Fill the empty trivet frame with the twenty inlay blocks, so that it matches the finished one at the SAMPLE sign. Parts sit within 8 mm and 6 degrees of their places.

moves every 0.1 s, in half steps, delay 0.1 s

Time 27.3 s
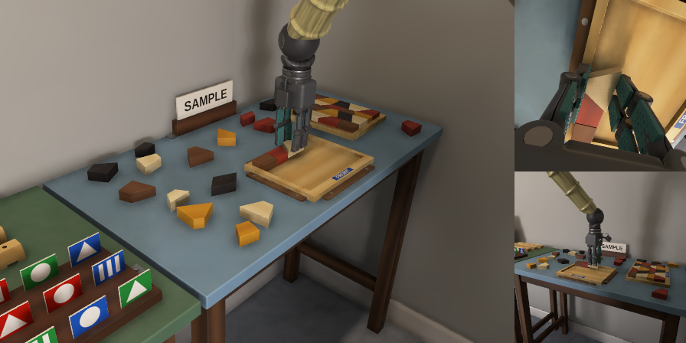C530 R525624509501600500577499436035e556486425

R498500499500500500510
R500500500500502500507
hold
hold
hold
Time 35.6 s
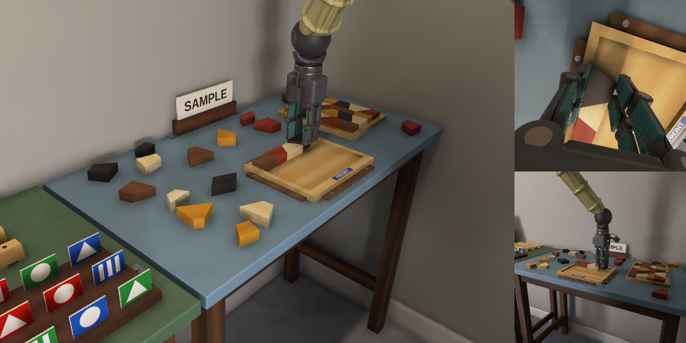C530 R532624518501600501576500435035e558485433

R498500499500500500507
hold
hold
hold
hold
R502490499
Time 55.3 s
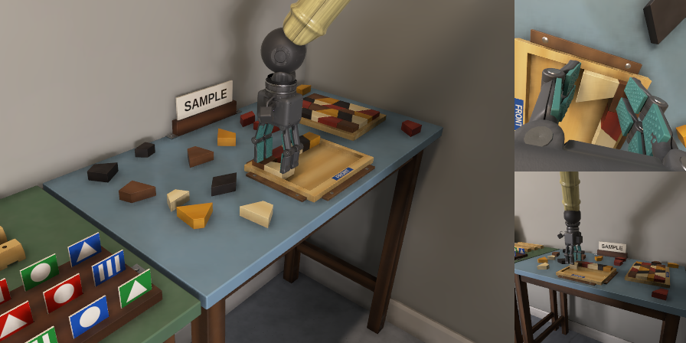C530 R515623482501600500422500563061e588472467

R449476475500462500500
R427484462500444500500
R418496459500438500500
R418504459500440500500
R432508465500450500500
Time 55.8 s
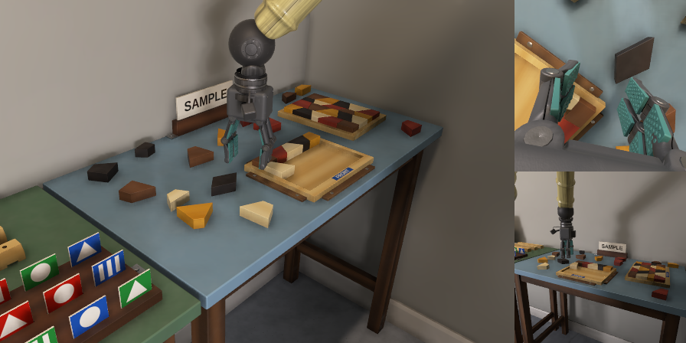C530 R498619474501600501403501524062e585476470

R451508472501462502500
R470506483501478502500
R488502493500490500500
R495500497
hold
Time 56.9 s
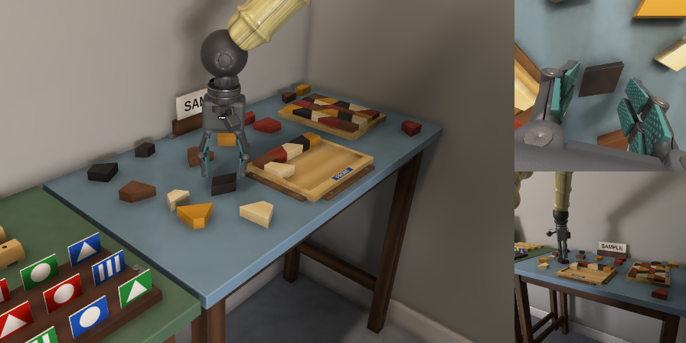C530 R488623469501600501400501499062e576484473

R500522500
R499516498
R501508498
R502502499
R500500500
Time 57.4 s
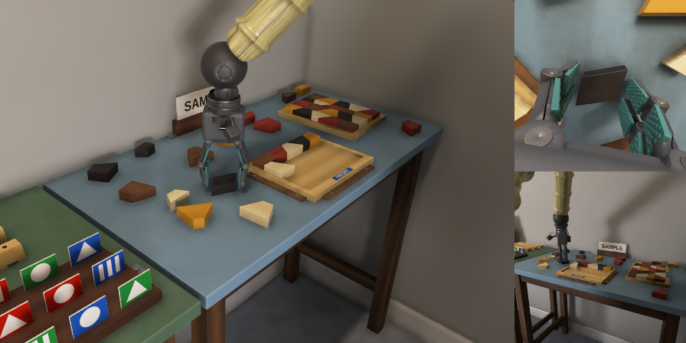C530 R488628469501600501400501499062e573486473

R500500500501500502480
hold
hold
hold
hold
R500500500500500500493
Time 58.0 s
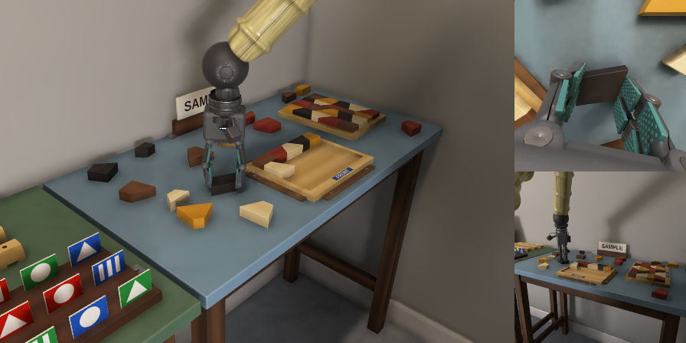C530 R488628469500600501400500499048e574486473

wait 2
R499488498
R502476499
R510462506500506500500
R523454514499514498500
R548458530498526499500
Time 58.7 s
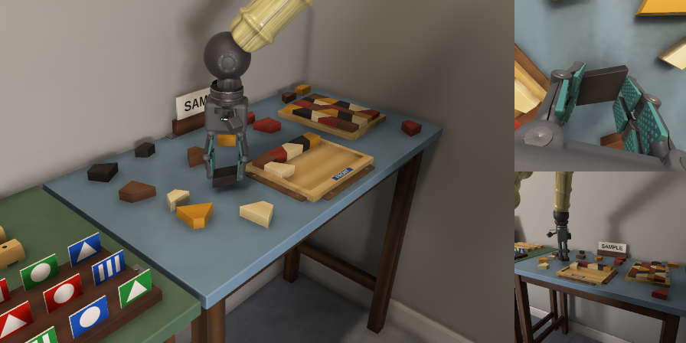C530 R489622470500600501400500502048e576483473

R573472544500540500500
R586488555500548500500
R589498558499552498500
R587504557499550498500
R579506553501544498500
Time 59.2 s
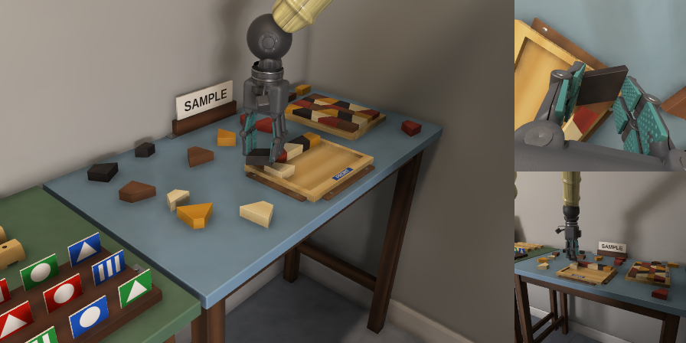C530 R510617483500600500409500542048e591473473

R563506538501536498500
R545506527502526499500
R526504518502516499500
R513502509
R502500501499502498500
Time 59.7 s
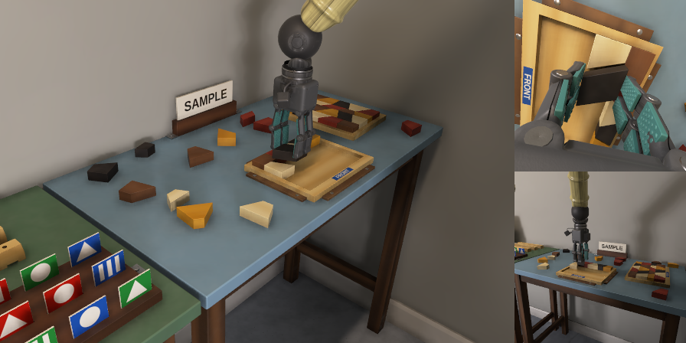C530 R524619491500600500423500564048e598469472

R500500500
hold
hold
hold
R499502498
R500506500
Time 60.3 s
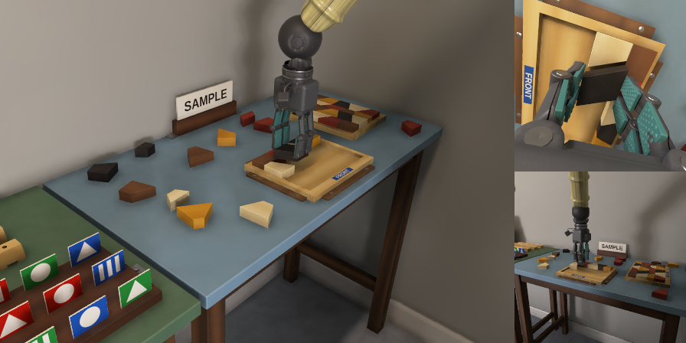C530 R524619491501600500423501564048e598469473

R502510499
R502512499
R500510500
R500508500
R499508498
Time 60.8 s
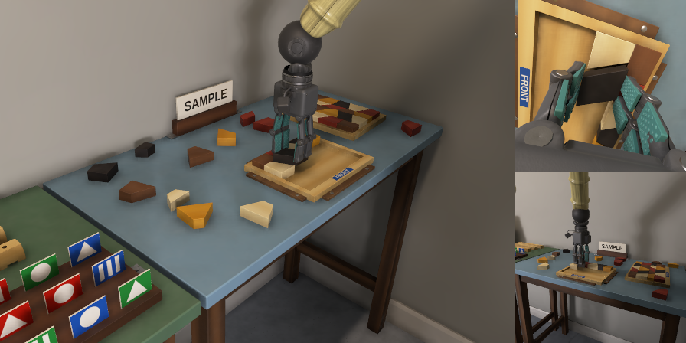C530 R524622492501600500423501564048e597470473

R499510498
R500510500
R500508500
R498504499
R493502496
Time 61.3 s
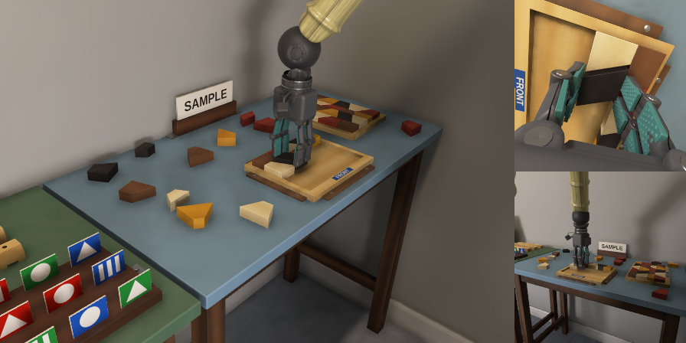C530 R524624491501600500423501564048e595471474

hold
R495500497500500500510
R498500499501500502507
hold
hold
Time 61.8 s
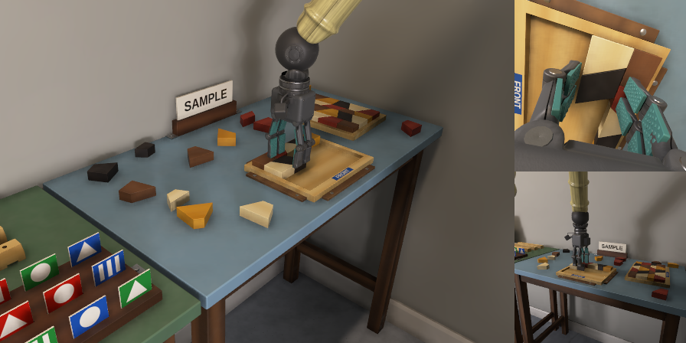C530 R523625491500600500423500564057e594472473

hold
hold
R500492500
R499482498500502500506
R493468490500504500500
R481462476500506500500
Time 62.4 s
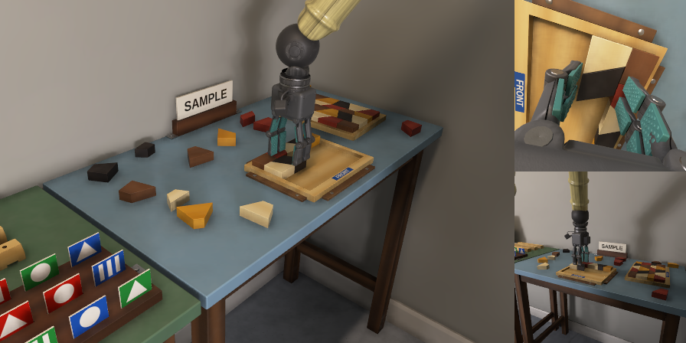C530 R522622491500600500424500565059e595471473

R462466453500514500500e479486448
R443478431499520498500e458492431
R431488418501524498500e446500426
R428496412500526500500e443506425
R425498411501528502500e443510423
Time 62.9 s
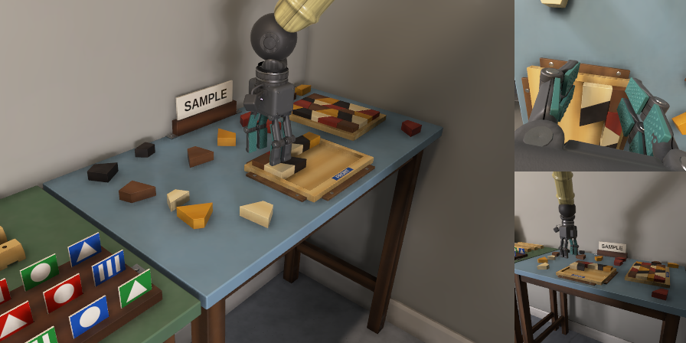C530 R509616475501600501436500577062e588468459

R426502409500528500500e443516423
R426504409498528501500e445520424
R428510412498528501500
R431512416499526502500
R437516424501522502500
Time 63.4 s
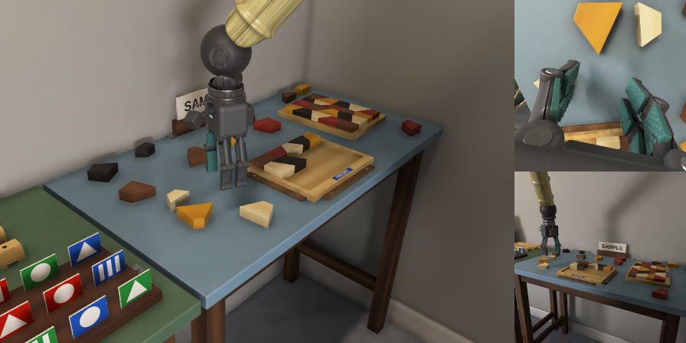C530 R488617451502600501458500591062e572473437

R450514439501518502500
R463514456498514501500
R479508477498508501500
R491504490
hold
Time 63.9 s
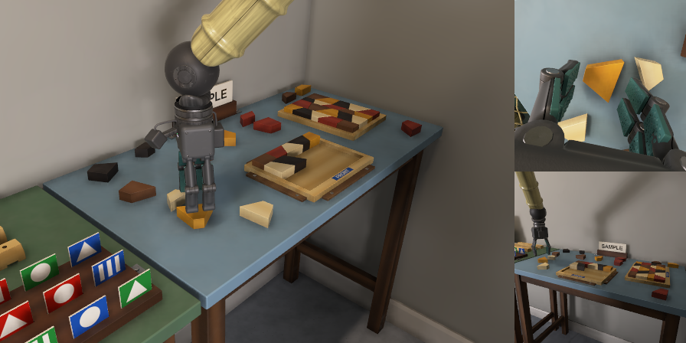C530 R477621439502600501471500596062e562479425

hold
hold
hold
hold
R500508500
R501518502
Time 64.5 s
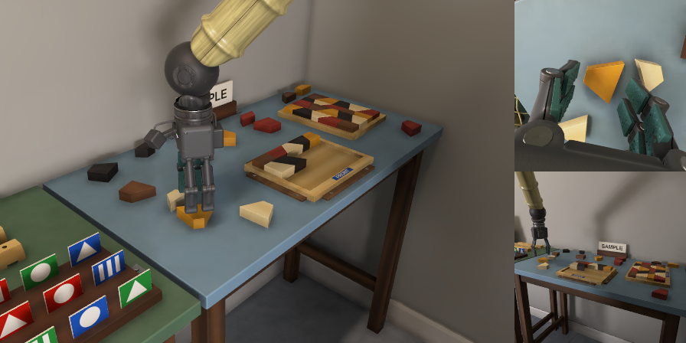C530 R477621439501600501470500596062e562480425

R501526502
R500526500
R500522500
R500516500
R500508500
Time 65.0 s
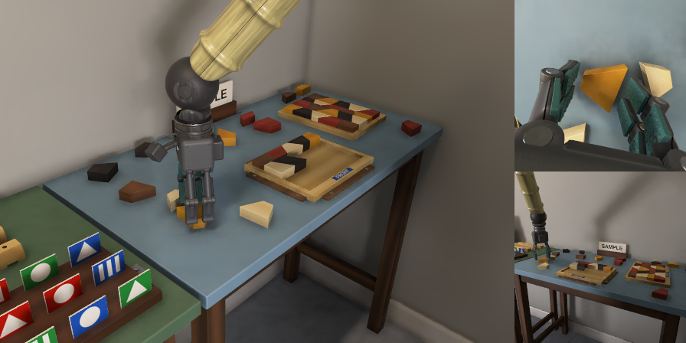C530 R477627439501600501470500596062e559483426

hold
R502500499
R500500500500500500480
R500500500
hold
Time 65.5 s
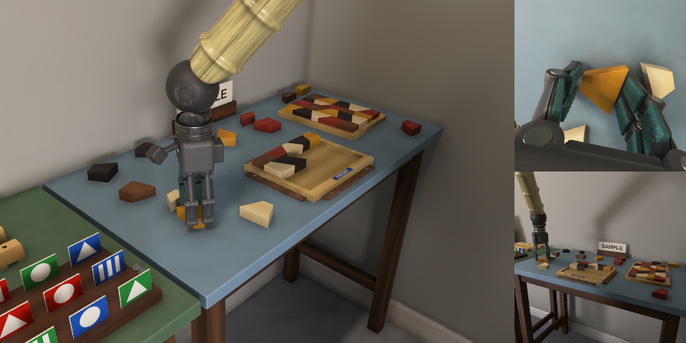C530 R477628439501600501470500596048e559483426

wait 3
R500490500
R502476501
R509458510500496500500
R522448525500492500500
R546454553500486500500
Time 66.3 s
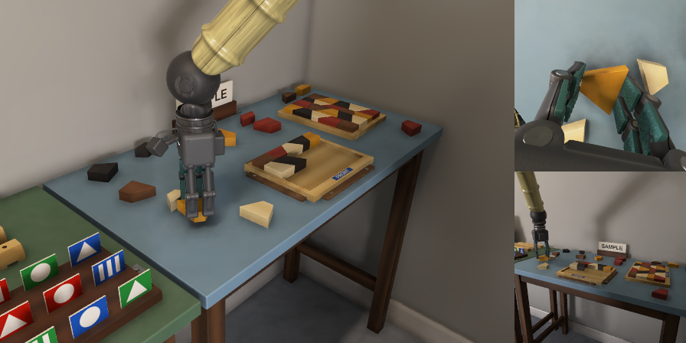C530 R478623440501600501469500595049e562480426

R568468579500480500500
R581484596500476500500
R584494601500474500500e558472579
R587500602501472498500
R589500602501472498500
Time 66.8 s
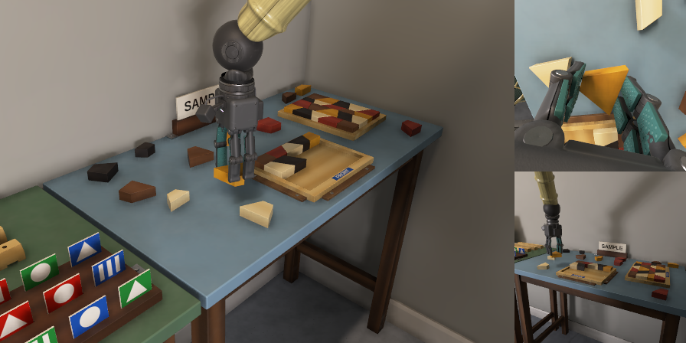C530 R496616461500600500452500588049e577471444

R588502604502472499500
R588504604500474500500
R583508597501474498500
R575510589501476498500
R559510571502482499500
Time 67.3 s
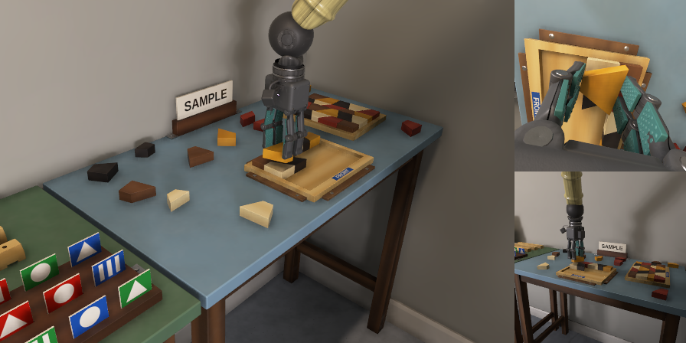C530 R521617488500600500431500572049e596468467

R543508550502488499500
R525504530502492499500
R510500514
hold
hold
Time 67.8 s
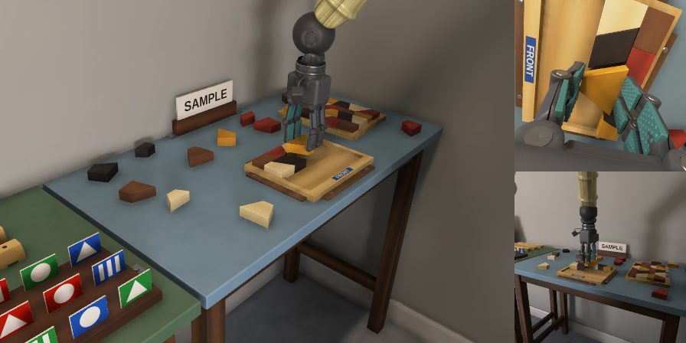C530 R531619500500600500423500564049e605469477

hold
hold
hold
R498500499
hold
hold
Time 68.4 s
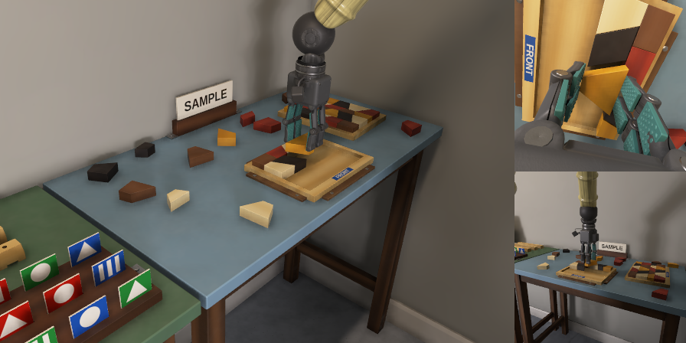C530 R531619500501600500423500564049e604469477

hold
R500500500
R500506500
R502510499
R502510499
R500510500
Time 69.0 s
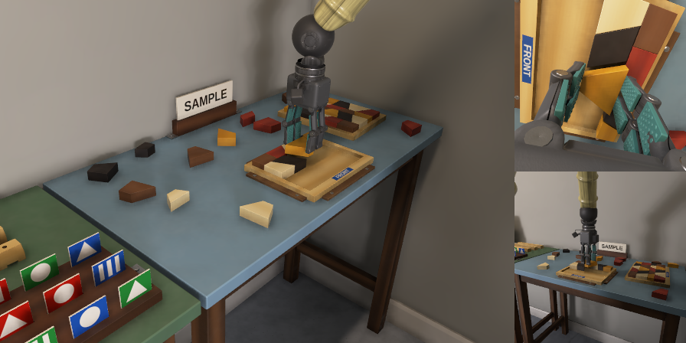C530 R531620500501600500423500564049e604469477

R500510500
R499510498
R499510498
R500508500
R500508500
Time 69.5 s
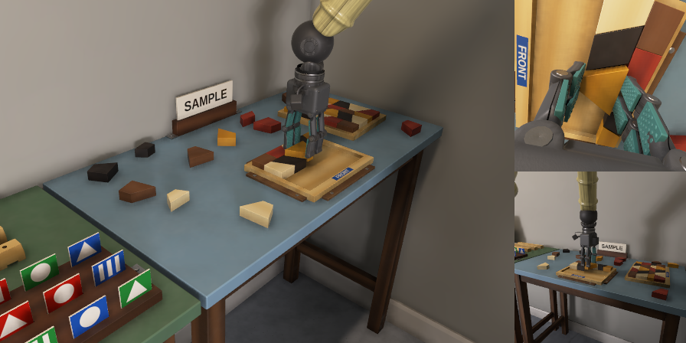C530 R531623500501600500423500564049e602470478

R499508498
R495504495
R493502496
R495500497
R496500499500500500510
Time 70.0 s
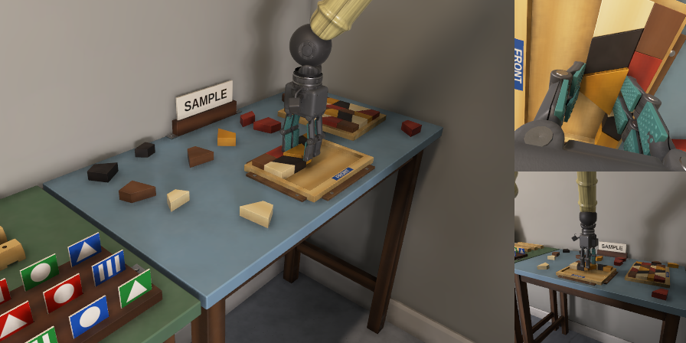C530 R530625499501600500423500564049e600471478

R498498499500500500507
hold
hold
R500500500
hold
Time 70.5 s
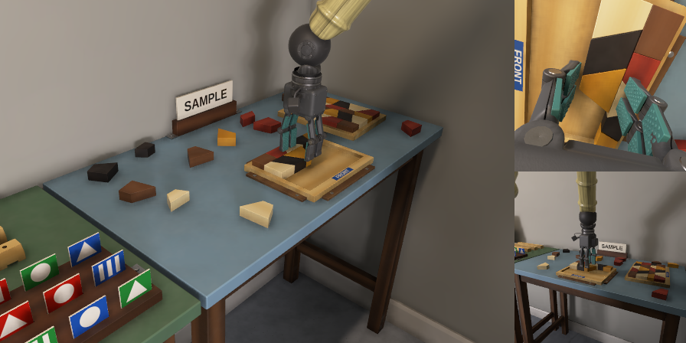C530 R530624499501600500423501564059e600471478

hold
hold
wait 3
R500492500
R498482499500500500506
R487472499
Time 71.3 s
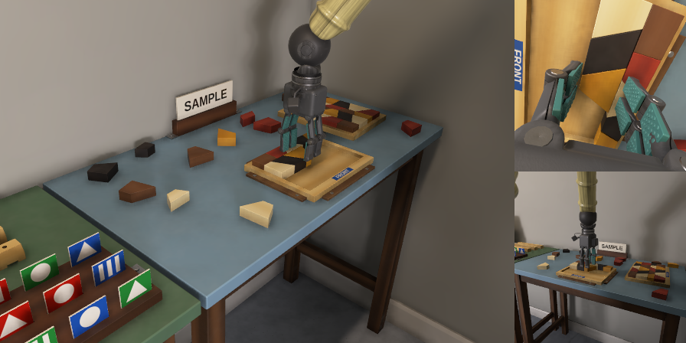C530 R530624499501600500423501564056e600471478

R469466500500502500500
R437470499500504500500
R408478499500508500500
R390490500500508500500
R380498501500510500500
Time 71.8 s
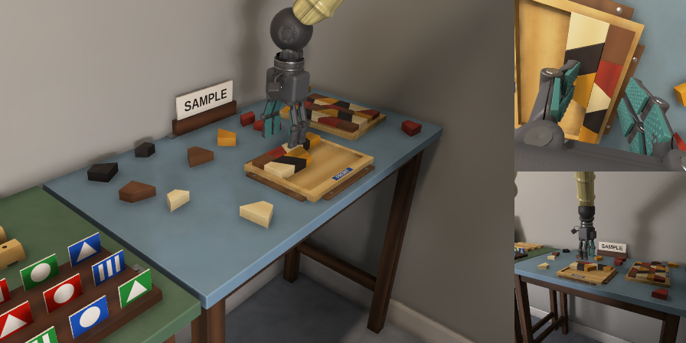C530 R517617500501600500425501567062e596472476

R378504501500510500500
R377508499501510502500
R385512499501508502500
R398514500501508502500
R418514502501506502500
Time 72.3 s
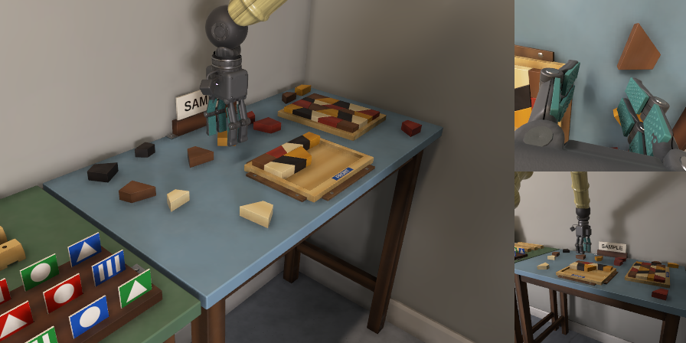C530 R484618500502600500432501573062e574486474

R442512502501504502500
R467506501
R484502500
R494500500501502502500
hold
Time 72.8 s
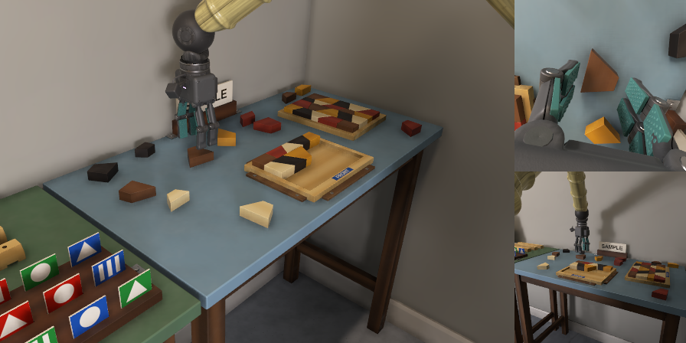C530 R470621501502600500434501575062e564495472

hold
hold
hold
R502500499
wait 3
R500508500
R500518500
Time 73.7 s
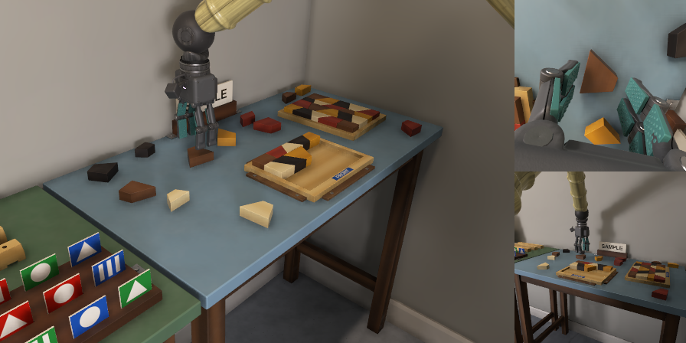C530 R470621501501600500435500576062e564494472

R500526500
R500526500
R500520500
R502514499e492504494
R502510499
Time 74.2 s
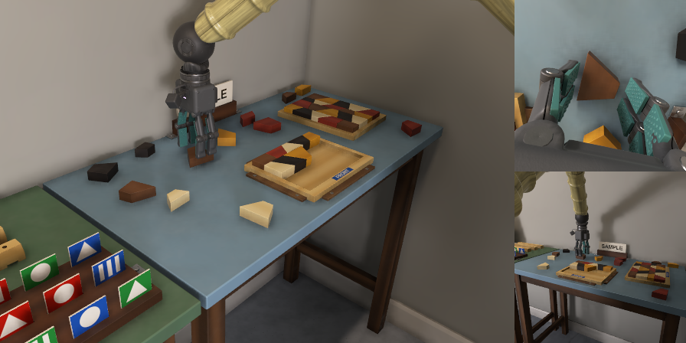C530 R470627501501600500435500576062e562497473

R499504498
hold
R499498498500498500480
hold
R500500500
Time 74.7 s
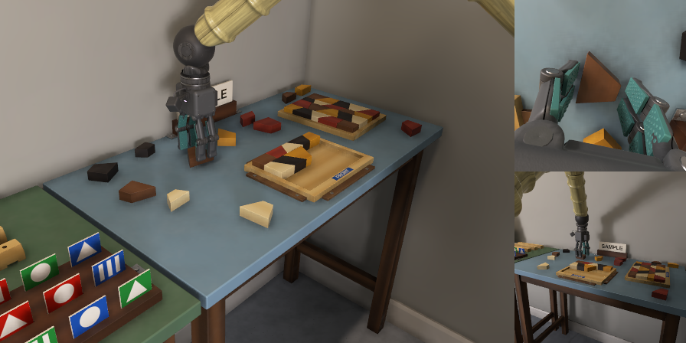C530 R470628501501600500434501575061e561498472

hold
hold
R500500500500500500493
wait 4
R502488499
R504476499
R513460501
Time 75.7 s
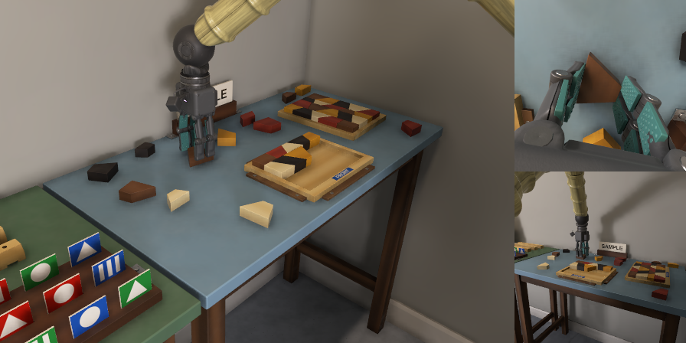C530 R470627501501600500434501575049e562497472

R528450503500498500500
R558454507500496500500
R586468509500494500500
R603484512500494500500
R612494514499494498500
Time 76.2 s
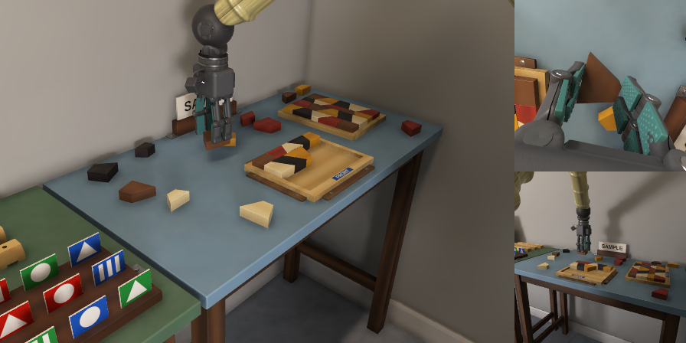C530 R482617502500600501432500573049e573486473

R614498514499492498500
R614500516501492498500
R614502516501492498500
R612506514499492498500
R608508513499492498500
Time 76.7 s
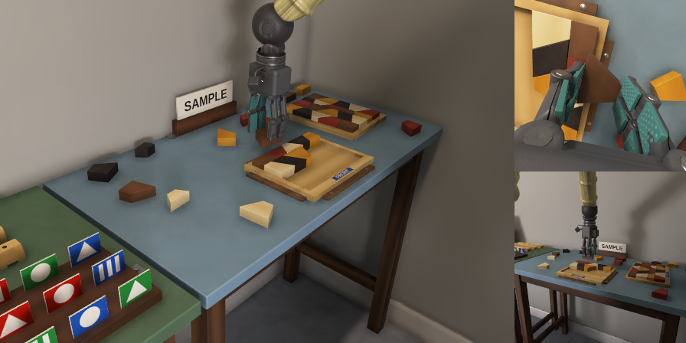C530 R513616506500600501427500568049e594474478

R599510512499494498500
R577508509501496498500
R554506508502496499500
R530504504
R515502502
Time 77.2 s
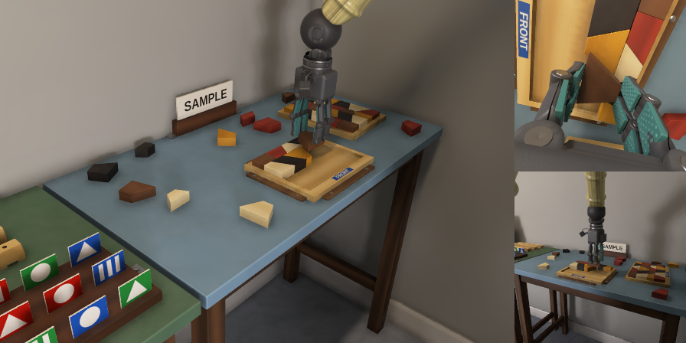C530 R536618508500600501423500564049e610469482

R506500500499500498500
hold
hold
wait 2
R498498499
hold
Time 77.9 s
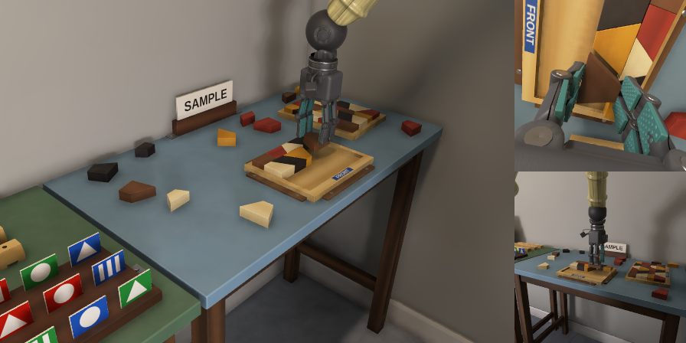C530 R539619509501600500423500564049e611469482

hold
hold
R499502498
R499506498
R500508500
R502510499
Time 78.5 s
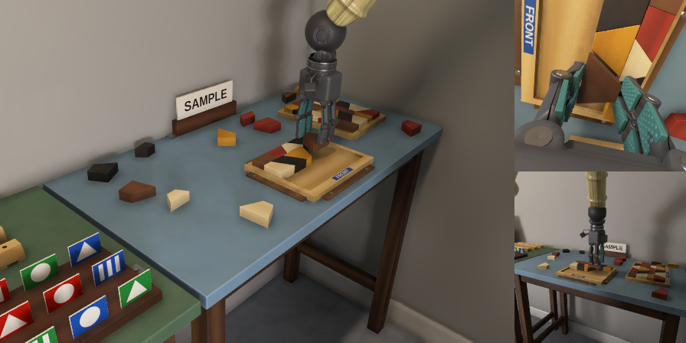C530 R538619508501600501423500564049e610469482

R502510499
R499510498
R499510498
R500510500
R500508500
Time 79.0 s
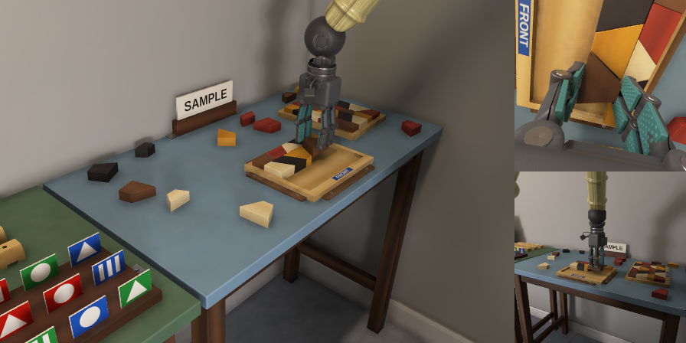C530 R538622508501600500423500564049e608470483

R500508500
R498508499
R495504497
R495500497
R495500497
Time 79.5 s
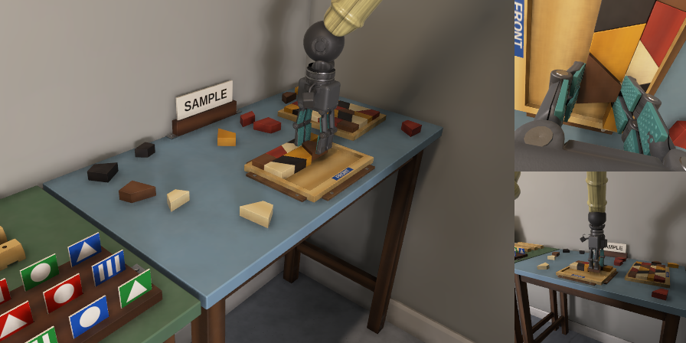C530 R538625508501600500423500564049e606471483

R498500499500500500510
R498500501501500502507
hold
hold
hold
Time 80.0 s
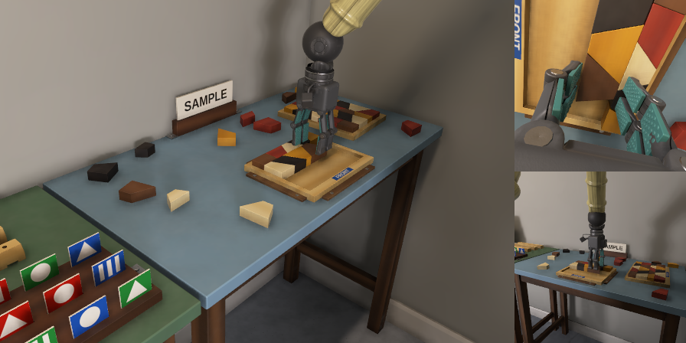C530 R537625508500600501423500564056e606472483

hold
R499492498
R498484501500500500506
R493474510
R484468525
R467472553499502498500
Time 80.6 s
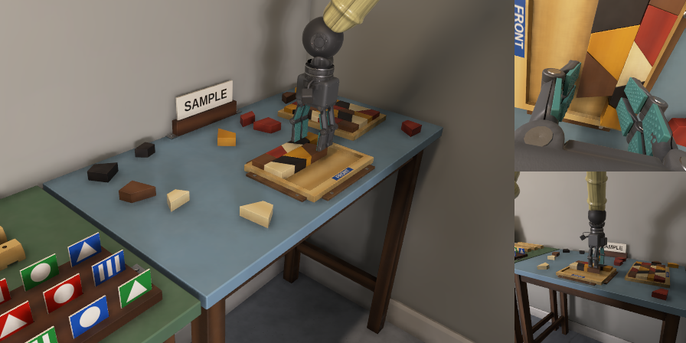C530 R537622509500600501423500564061e608471483

R449480579499504498500
R438494596500506500500
R435504601500508500500
R440508596
R444510589502506501500
